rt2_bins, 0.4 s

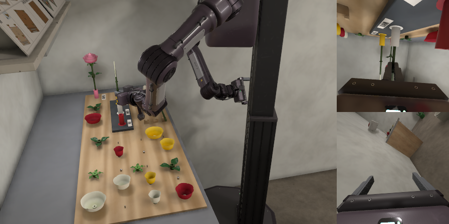R -102 -290 883, -82 -55 -18, -21 57 -79, 110. L 515 56 1000, 74 -65 -17, 66 75 0, 6. Base. Camera 71 1252 1552, 16 -87 -46, -99 -16 -4

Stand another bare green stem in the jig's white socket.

0 128 128 128 128 128 128 0 128 128 128 128 128 128 199 128 128 128
